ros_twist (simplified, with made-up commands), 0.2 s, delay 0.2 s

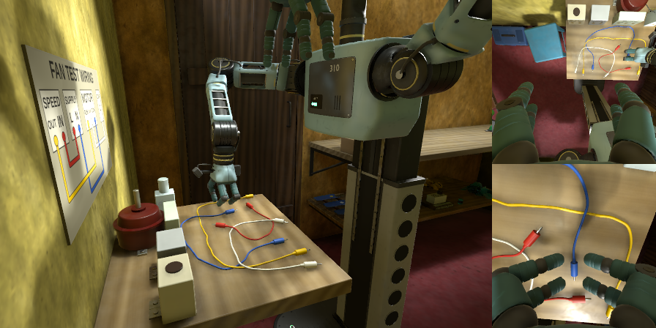R 401 -100 33, 7 1 -100, 12 -99 0, 22, tips 19 -19 109, 19 19 109, -19 19 109, -19 -19 109. L 346 224 424, 0 0 -100, 0 -100 0, 112, tips 19 66 131, 19 -66 131, -19 -66 131, -19 66 131. Base. Camera 576 640 376, -31 -91 -27, -94 33 -2

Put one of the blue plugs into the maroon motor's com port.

right_twist: {linear: {x: 0.000, y: 0.000, z: 0.000}, angular: {x: 0.00, y: 0.00, z: 0.00}}
right_gripper: {position: 0.023}
right_thumb: {thumb_x: 0.000, thumb_y: 0.000, thumb_z: 0.000}
right_index: {index_x: 0.000, index_y: 0.000, index_z: 0.000}
right_middle: {middle_x: 0.000, middle_y: 0.000, middle_z: 0.000}
right_ring: {ring_x: 0.000, ring_y: 0.000, ring_z: 0.000}
left_twist: {linear: {x: 0.000, y: 0.000, z: 0.000}, angular: {x: 0.00, y: 0.00, z: 0.00}}
left_gripper: {position: 0.112}
left_thumb: {thumb_x: 0.000, thumb_y: 0.000, thumb_z: 0.000}
left_index: {index_x: 0.000, index_y: 0.000, index_z: 0.000}
left_middle: {middle_x: 0.000, middle_y: 0.000, middle_z: 0.000}
left_ring: {ring_x: 0.000, ring_y: 0.000, ring_z: 0.000}
cmd_vel: {linear: {x: 0.000, y: 0.000}, angular: {z: 0.00}}
